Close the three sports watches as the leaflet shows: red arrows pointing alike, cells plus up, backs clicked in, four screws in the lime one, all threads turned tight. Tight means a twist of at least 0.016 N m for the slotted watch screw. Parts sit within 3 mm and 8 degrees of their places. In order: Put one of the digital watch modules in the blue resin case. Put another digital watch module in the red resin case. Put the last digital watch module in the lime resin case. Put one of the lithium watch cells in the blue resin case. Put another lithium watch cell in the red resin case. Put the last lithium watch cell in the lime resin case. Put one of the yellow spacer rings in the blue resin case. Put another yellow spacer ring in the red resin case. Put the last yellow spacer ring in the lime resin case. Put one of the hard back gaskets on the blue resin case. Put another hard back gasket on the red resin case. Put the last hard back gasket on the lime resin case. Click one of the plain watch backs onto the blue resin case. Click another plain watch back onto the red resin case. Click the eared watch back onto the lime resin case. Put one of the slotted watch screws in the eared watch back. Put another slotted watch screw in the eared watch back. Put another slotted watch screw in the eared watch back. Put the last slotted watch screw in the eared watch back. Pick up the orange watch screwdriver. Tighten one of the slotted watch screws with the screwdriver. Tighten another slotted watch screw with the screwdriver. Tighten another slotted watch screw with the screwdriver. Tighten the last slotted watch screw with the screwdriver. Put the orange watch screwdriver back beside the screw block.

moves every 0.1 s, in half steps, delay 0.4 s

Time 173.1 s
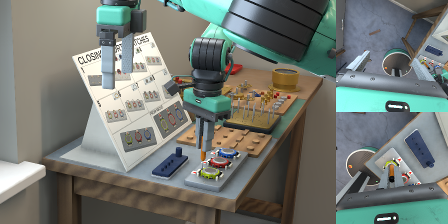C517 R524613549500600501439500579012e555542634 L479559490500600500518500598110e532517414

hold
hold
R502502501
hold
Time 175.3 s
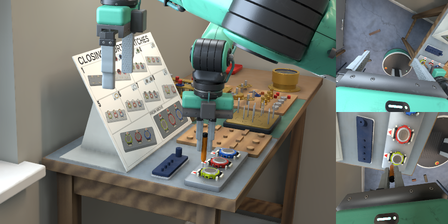C517 R524613549500600500598500479012e555536633 L480559490500600500518500598110e532517414

R503494499498508499500
R502492501498452499500e502496501
R502494501500414500500
R502496501500396500500
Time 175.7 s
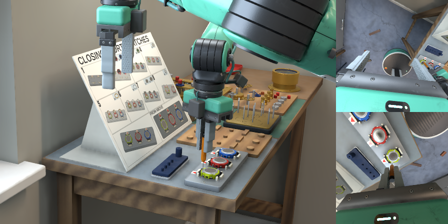C517 R524613549499600501557501418012e555535633 L480559490500600500518500598110e532517414

R502500501500394500500
R502498501500394500500
R502500501500394500500e499508502
R502498501500392500500
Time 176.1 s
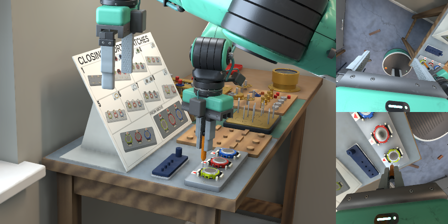C517 R524612549500600500586500448012e556536633 L480559490500600500518500598110e532517414

R500498500500394500500
R500498500500394500500
R500498500500392500500e498506499
R502500501500392500500
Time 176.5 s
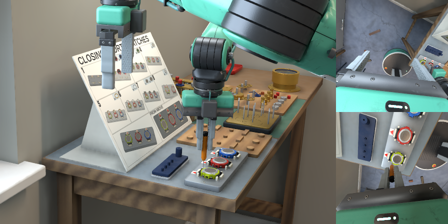C517 R524612549500600500594500535012e556538634 L479559490500600500518500598110e532517414

R503500499500394500500
R503498499500394500500
R502498501500394500500e498506499
R502498501500394500500
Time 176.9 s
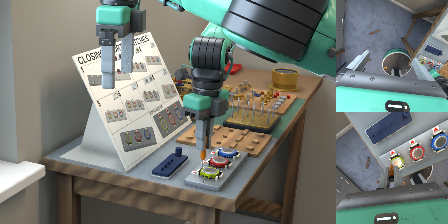C517 R524612549500600500540500591012e555540634 L479559490500600500518500598110e532517414

R503498499499400502500
R503498499499436502500
hold
hold
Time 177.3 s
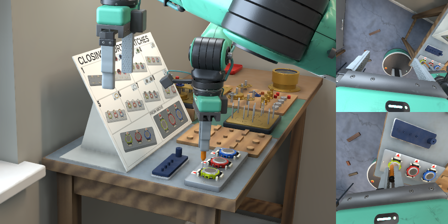C517 R524612549500600500473500596012e555541634 L479559490500600500518500598110e532517414

hold
R503502499
R503504499
R504504498
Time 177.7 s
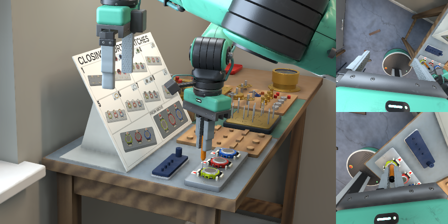C517 R524612549500600500439500579012e555542634 L479559490500600500518500598110e532517414

R505500496
R504500498500498500500
R502502501
hold
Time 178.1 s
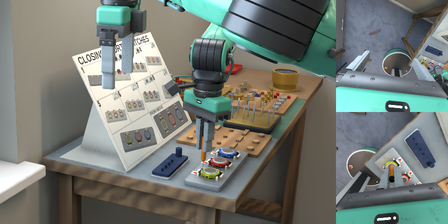C517 R524613549500600500439500579012e555542634 L479559490500600500518500598110e532517414

hold
hold
R502502501500546500500e497496493
R502502501500590500500
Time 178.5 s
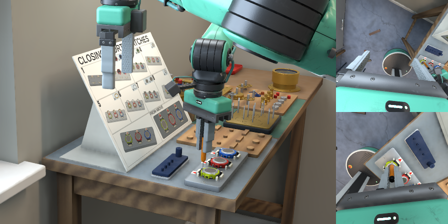C517 R524613549500600500438500579012e555543634 L480559490500600500518500598110e532517414

R502502501500608500500
R502502501500610500500
R502502501500610500500e498496496
R503502502500610500500
R504502501499610502500
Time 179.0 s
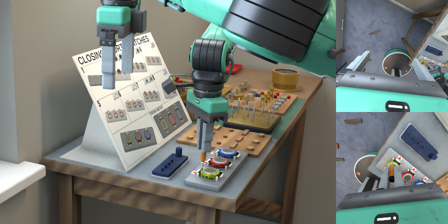C517 R524613549500600500486500599012e555541634 L480559490500600500518500598110e532517414

R504502501499610502500e499496497
R504502501500610500500
R504502501498610499500
R504502501498610499500e499496497
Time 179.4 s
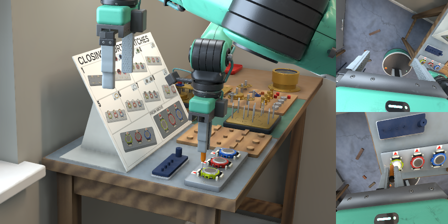C517 R524613549500600500554500584012e555540634 L479559490500600500518500598110e532517414

R503502499498610499500
R503502499500610500500
R503502499500610500500e497494493
R503502499500610500500
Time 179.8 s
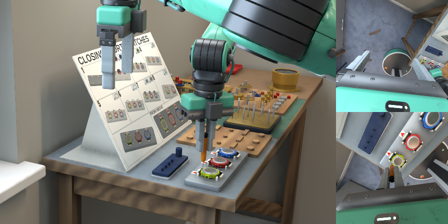C517 R524613549500600500600500509012e555538634 L479559490500600500518500598110e532517414

R503502499500602500500
R503498499499560502500
R503494499499508502500
R503492499500454500500
